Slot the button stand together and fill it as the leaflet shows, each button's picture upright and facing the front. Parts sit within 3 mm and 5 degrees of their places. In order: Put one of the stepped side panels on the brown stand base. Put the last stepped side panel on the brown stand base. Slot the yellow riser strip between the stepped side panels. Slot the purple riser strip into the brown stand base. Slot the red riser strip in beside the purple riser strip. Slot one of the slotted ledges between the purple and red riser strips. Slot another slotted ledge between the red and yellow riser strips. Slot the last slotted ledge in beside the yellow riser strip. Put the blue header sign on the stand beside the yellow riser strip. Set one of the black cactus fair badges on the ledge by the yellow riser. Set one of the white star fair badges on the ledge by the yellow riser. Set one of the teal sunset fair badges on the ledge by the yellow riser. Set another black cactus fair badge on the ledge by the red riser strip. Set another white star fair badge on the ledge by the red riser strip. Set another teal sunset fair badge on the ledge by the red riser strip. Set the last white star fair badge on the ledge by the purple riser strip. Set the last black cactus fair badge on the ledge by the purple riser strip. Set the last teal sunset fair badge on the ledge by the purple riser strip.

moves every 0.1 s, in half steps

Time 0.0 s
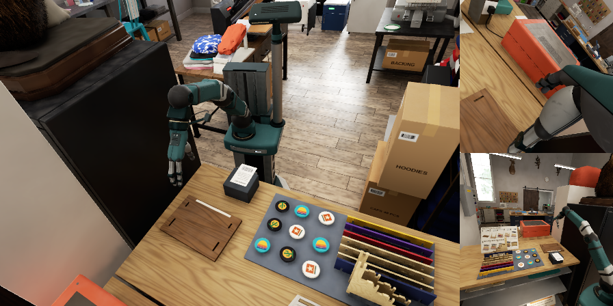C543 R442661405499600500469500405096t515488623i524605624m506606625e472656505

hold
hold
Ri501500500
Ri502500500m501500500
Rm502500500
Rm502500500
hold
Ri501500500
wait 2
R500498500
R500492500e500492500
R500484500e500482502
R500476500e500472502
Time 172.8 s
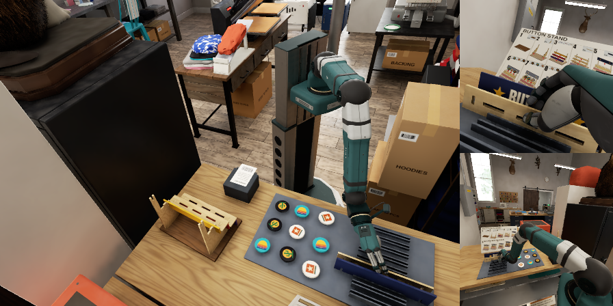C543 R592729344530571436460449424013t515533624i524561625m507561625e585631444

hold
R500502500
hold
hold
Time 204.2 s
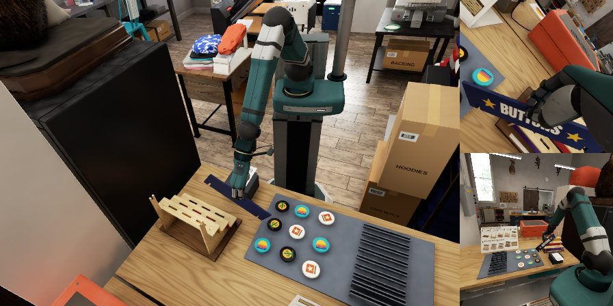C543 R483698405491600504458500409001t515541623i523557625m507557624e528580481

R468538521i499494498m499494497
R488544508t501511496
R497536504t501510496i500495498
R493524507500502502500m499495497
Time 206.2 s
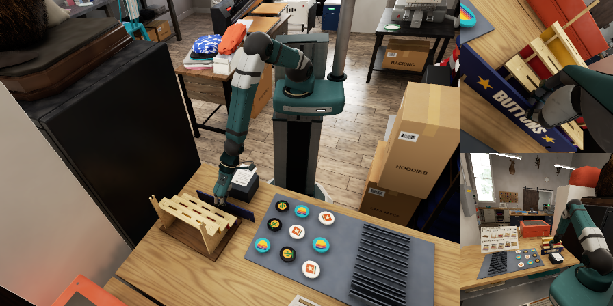C543 R465725418489599507448500415001t515540624i524557624m507557624e512596475

hold
hold
hold
Rt501506498i499498499m500497499
Rt500499500i500499500m500499500
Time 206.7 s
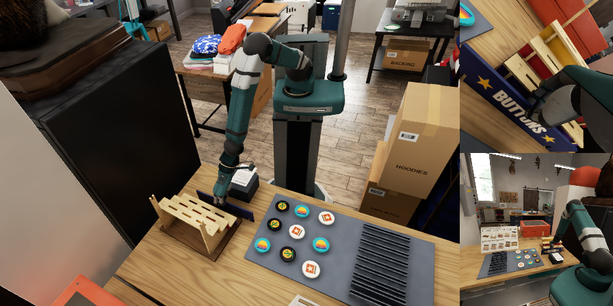C543 R465725419490599507448500415002t515540624i524557624m507557624e511596475

Rt500498500i500502500m500502500
Rt500498500i500502500m500502500
Ri500502500
hold
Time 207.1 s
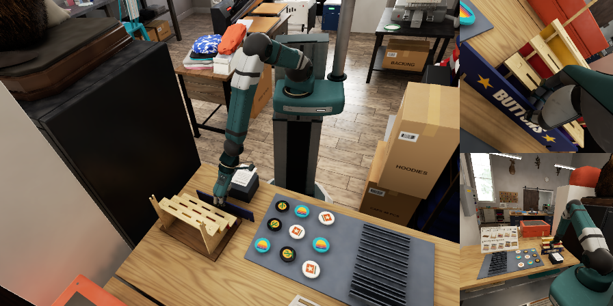C543 R465725419490599507447500415006t515538624i524559625m507559624e511596475

Rt500498500i500499500m500499500
Rt500497500i500500501m500500501
Rt500496501i500501501
Rm500501501
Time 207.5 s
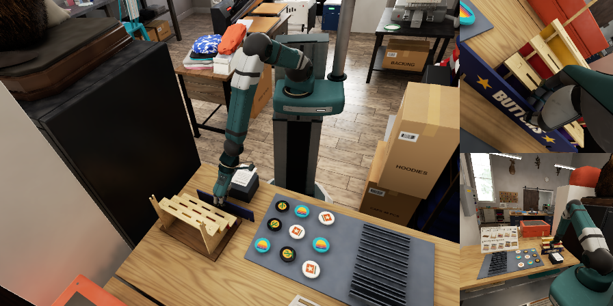C543 R465725419490599507447500415010t515535624i524559625m507559625e511596475

hold
hold
hold
R502500500
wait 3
Rt500505499i500498499m500498499
Rt501513496i499494498m499494497
Rt501506499i500497500m499497499
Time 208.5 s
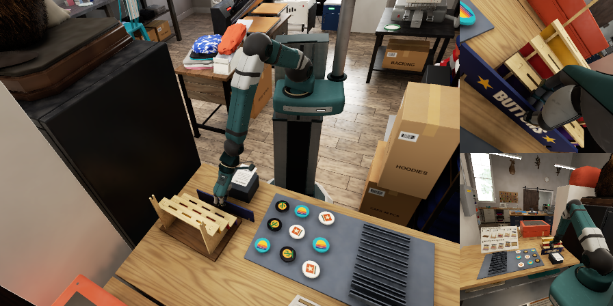C543 R465725419490599507448500415005t515538624i524558625m507558625e511596475

Rt501513495i499494498m499494497
Rt503521491i498490496m499490495
Rt503522490i498489495m500489495
R500492500t502520491
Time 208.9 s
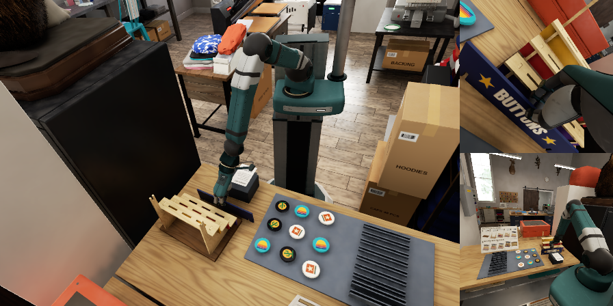C543 R465725419490599507448501415001t515541623i523556625m506556624e511596475

R500480500t502519492i498490496
R498454500t502518492
R492424497t502516493i498492497m499491496
R485406491t502515494m499492497
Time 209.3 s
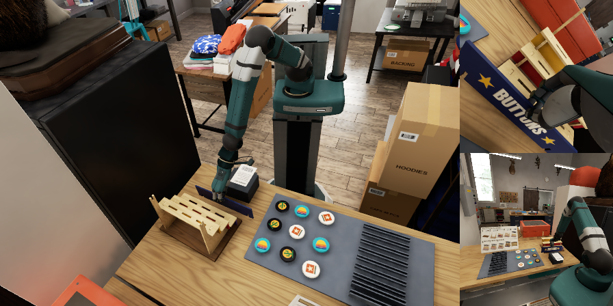C543 R464715418490599507447500415001t516541623i523556624m507556624e515590479

R479402484t501514495m499493497
R469406478500502500500t501513495i499493497
R466412475t501512496m499494497
R461416468t501511496i499494498
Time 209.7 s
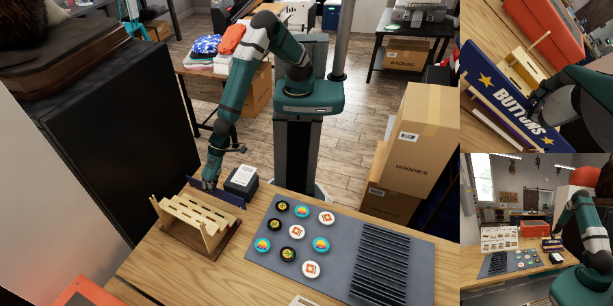C543 R458695414489599507447500415001t516540623i524556624m507556625e519582485

R454420461
R449428454500502500500i498495498m499495497
R447434447t500510496
R445436445
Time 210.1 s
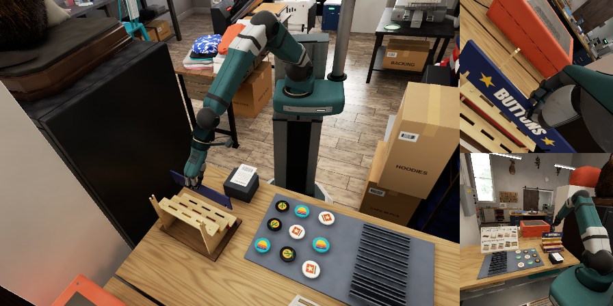C543 R448678404490599507446501416001t516540623i523557625m506556624e518584484

R445436445
R445442445t501514494i499493497m500494497
R443450443t501515494i499492497m500493497
R449472448t501516494i499491497m499492497
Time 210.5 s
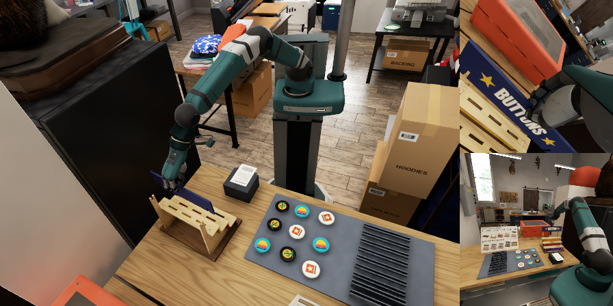C543 R435666392490599508446501416001t515540623i523556624m507556624e511594478

R463504461t501516493m499492496
R478518478m499491496
R492510490
Rt501515495m500493497
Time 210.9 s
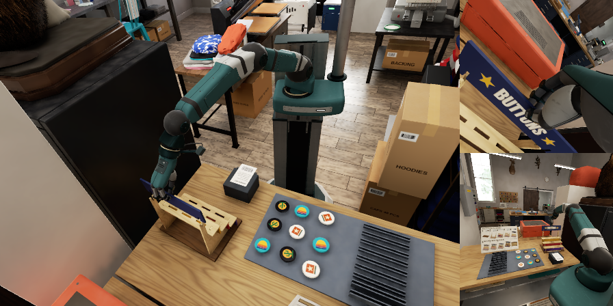C543 R430667386490599508446501416001t515540623i523556625m506556624e507603473

hold
R500500500t501514495i499493497
R500502500498500502500t501512495i499494498m499494497
R500504500497498506500t500510496i499495498
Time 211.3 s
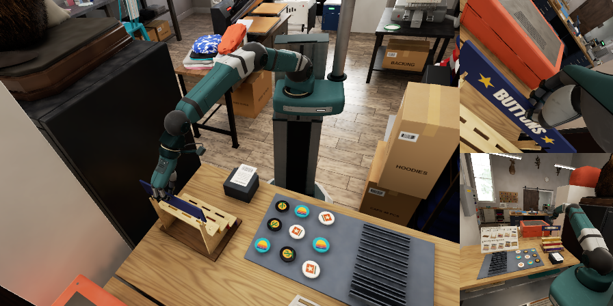C543 R430668386489599507446500416001t515540623i524556625m507556625e507602473

R502506498497496508500t500509497m499495498
R502508498495496507500
R502506498495498507500
R502502500
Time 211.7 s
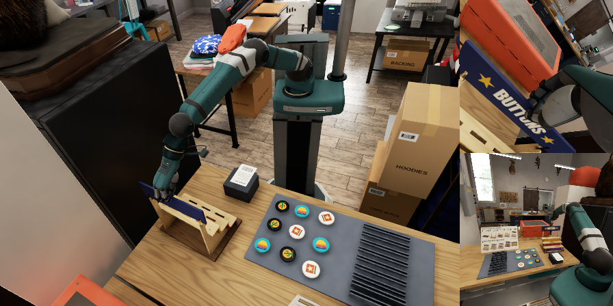C543 R430669385483599503448494415002t515539624i524556625m506556625e509600474

hold
Rt500509497i499496499
Rm500496498
R498498500503502496500t500508497
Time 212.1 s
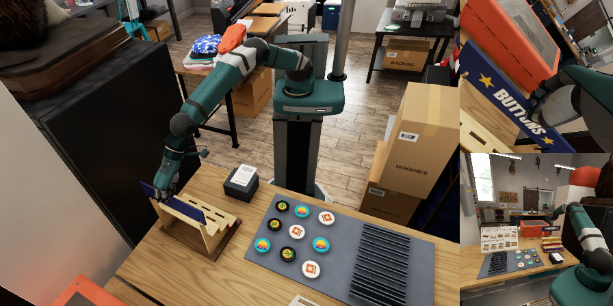C543 R430669386483599503448494415002t515540624i523556625m506556625e509599475

R496498501503504492500
R494500501501504494500t500507497
R498500500501502496500
R500498500
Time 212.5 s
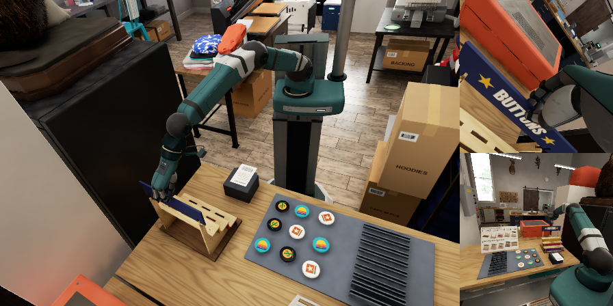C543 R429669386487599505446497416002t515539623i523556625m506556625e507602474

R500498500500500500500t500510497i499495498m500495498
Rt501512496i499494498m499494497
hold
hold
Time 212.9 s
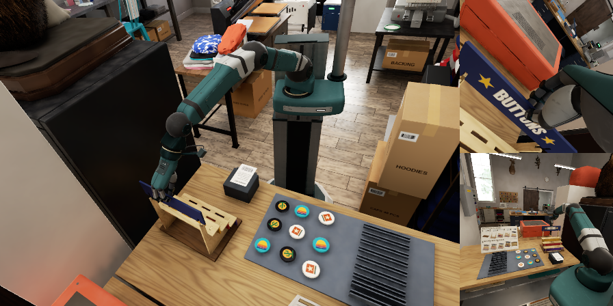C543 R429669386487599505446497416001t515539623i523556625m506556625e507602474

R504500501498500502500
Rt500511497m500495498
R502502500498500502500t500510497
R500506500
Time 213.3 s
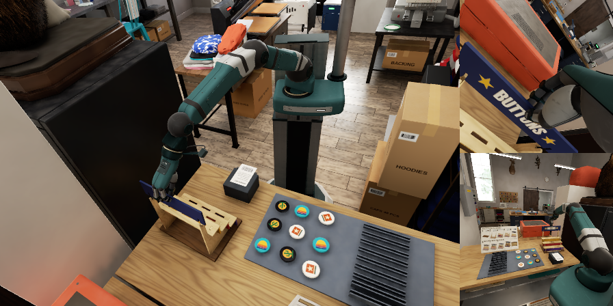C543 R429669386486599503446495416002t515539624i523556625m506556625e508601474

R502508500t500509497i499495498
R502508500t500507497i499496498m500496498
R500512500t500506498i499497499
R500516502m500497499
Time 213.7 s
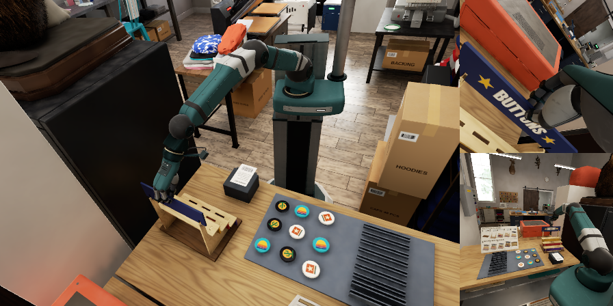C543 R430671386486599503446495416002t515539624i523556625m506556625e508601474

R500518502t500507498i500496499m500496499
R500516500t500508497m500496498
R500512500m500495498
R500506500t500507498
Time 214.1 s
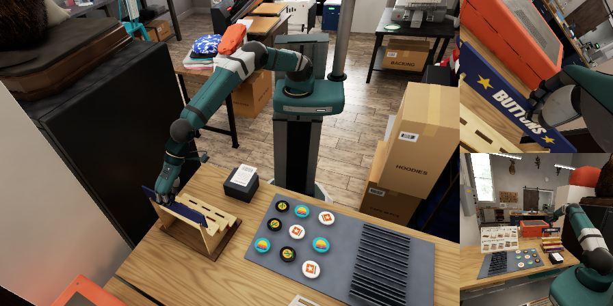C543 R430675386486599503446495416002t515539624i524556625m507556625e507602473

R500504500m500496498
R500504500
Rt500506498i499497499
Rm499497499
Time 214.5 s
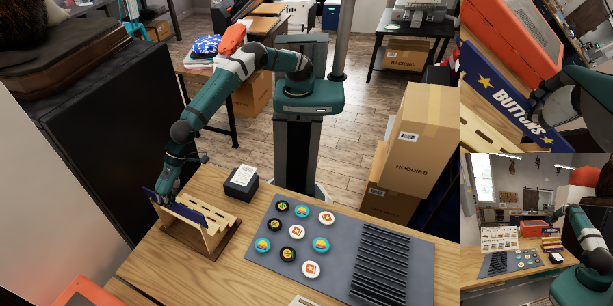C543 R429676386486599503446495416002t515539624i524556625m507556625e507602473

Rt500505499
Ri499498499
hold
R500500498t500504499m500498499
R500502498t500503499i500498500
R498502498i500499500
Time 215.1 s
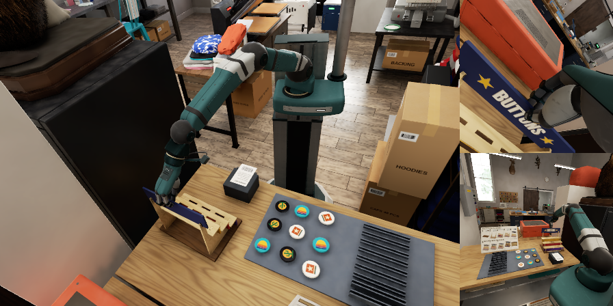C543 R429676385486599503446495416003t515538624i523556625m506556625e507603473

R498502498t500502499
R500502500m500499499
R502502502t501502500
Rt501503499
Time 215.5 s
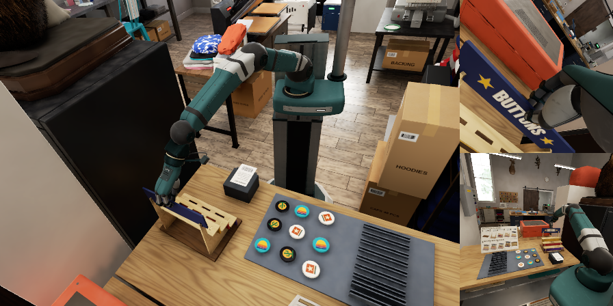C543 R429676385486599503446495416004t514538624i523556625m506556625e507603473

Rt501506498i500498499m500498499
Rt501505498
Rm500497499
Rt501508498i499497499m500496499
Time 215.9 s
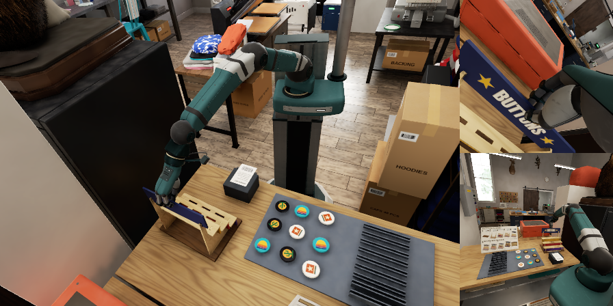C543 R429676386486599503446495416003t515538624i524556625m507556625e507603473

R500502498t501509497i499496499m500495498
R499502496t502510497
R499502496t502508497
R499504496t501507498m499497499
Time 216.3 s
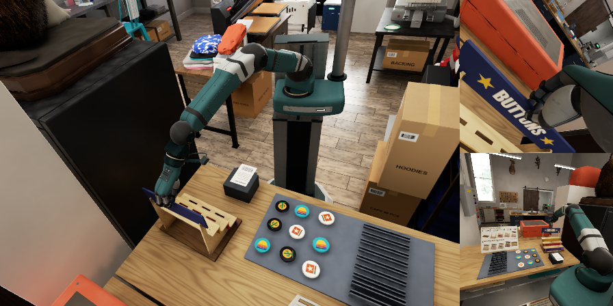C543 R429676385486599503446495416002t515538624i523555625m507556625e507603473

Rt501506498i500498499
R500504500
hold
R502504502
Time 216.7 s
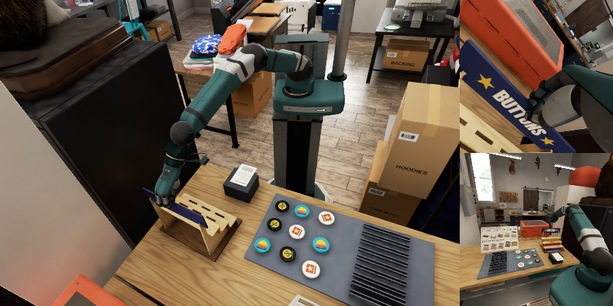C543 R429677385486599503446495416002t514538624i524555625m506556625e507604473

Rt502507498
Ri499497499
Rt502508498
hold
R500502498
hold
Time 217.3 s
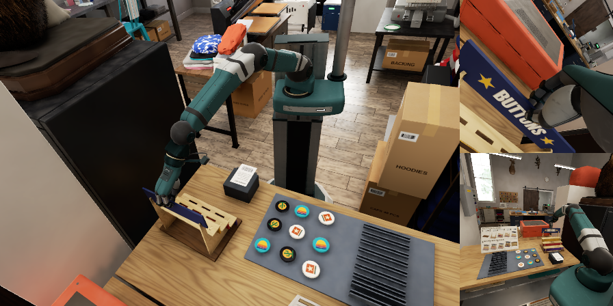C543 R429677385486599503446495416002t514539624i523556625m506556625e507603473

R499504496t502506498
Rt502505498i500498499
R499506496t502505499
Ri500498500m500498499
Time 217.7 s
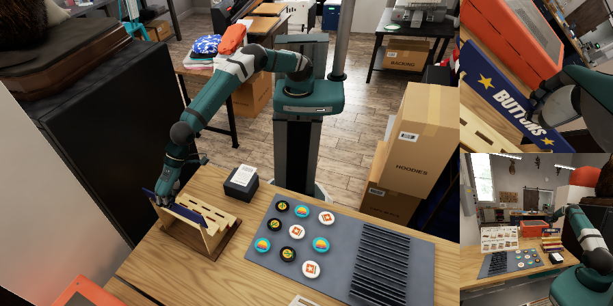C543 R429677385486599503446495416002t514538624i523555624m506555625e507604473

R500504498t502508498m500497499
R502502500
R502502502t502506498m500498499
Rt502504499i500499499
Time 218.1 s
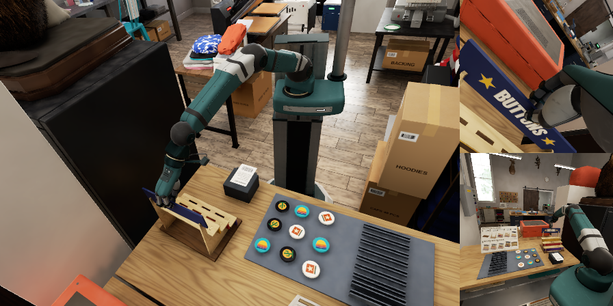C543 R429677385486599503446495416002t515538624i524555625m506556625e507604473

Rt502503499m500499499
Rt502502500
hold
Rt501506498m500498499
R498502498
R499502496t501505498m500498500
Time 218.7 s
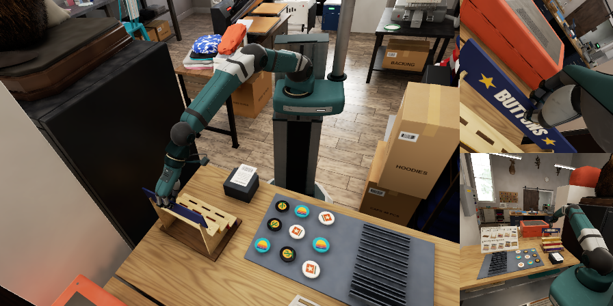C543 R429677385486599503446495416003t515538624i524556625m506556625e507604473

R499502496i499498500
R499502496t501508497i499497499m500497499
R498502498
R500502500t501507498i500498499
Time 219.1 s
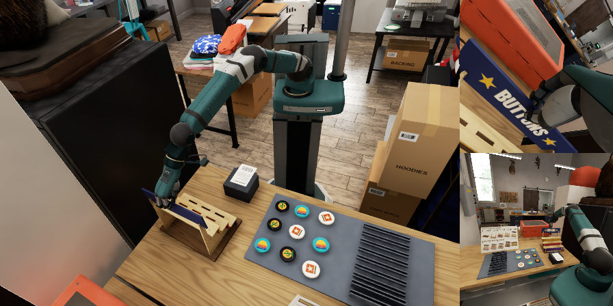C543 R429678385486599503446495416002t515538624i523555625m507555625e506605472

R502502502
Rt502509497i499497499m499497498
R500502500
hold
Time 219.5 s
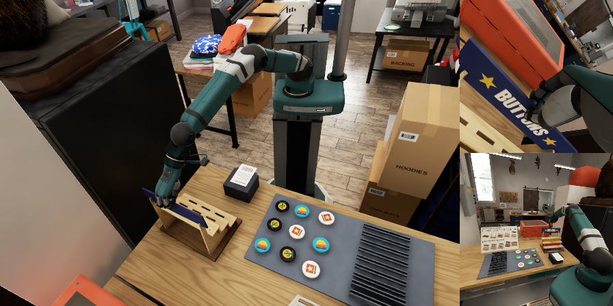C543 R429678385486599503446495416002t515538624i523555625m506556625e507604473

Rt502510497m500496498
Rt502512496i500495498m500495498
hold
R498502498
R498504498t502511497i499496499
R499504496
